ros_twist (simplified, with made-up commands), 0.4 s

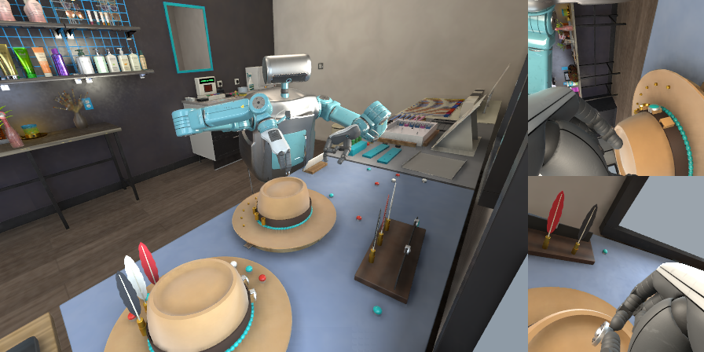R 552 -255 996, 3 16 -99, 97 -23 -1, 0, tips 18 35 107, 19 55 108, 7 45 63. L 548 -55 988, 40 -64 -66, 84 54 0, 20, tips 15 -23 124, 15 -71 125, 7 -44 74. Base. Camera 1157 -609 1320, -82 37 -44, 44 90 -6

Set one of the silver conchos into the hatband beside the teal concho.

right_twist: {linear: {x: 0.023, y: 0.234, z: -0.045}, angular: {x: 0.04, y: 0.03, z: 1.01}}
right_gripper: {position: 0.000}
right_thumb: {thumb_x: 0.000, thumb_y: 0.000, thumb_z: 0.000}
right_index: {index_x: 0.000, index_y: 0.000, index_z: 0.000}
right_middle: {middle_x: 0.000, middle_y: 0.000, middle_z: 0.000}
left_twist: {linear: {x: -0.001, y: -0.008, z: 0.000}, angular: {x: -0.05, y: -0.01, z: -0.07}}
left_gripper: {position: 0.020}
left_thumb: {thumb_x: 0.000, thumb_y: 0.000, thumb_z: 0.000}
left_index: {index_x: 0.000, index_y: 0.000, index_z: 0.000}
left_middle: {middle_x: 0.000, middle_y: 0.000, middle_z: 0.000}
cmd_vel: {linear: {x: 0.000, y: 0.000}, angular: {z: 0.000}}
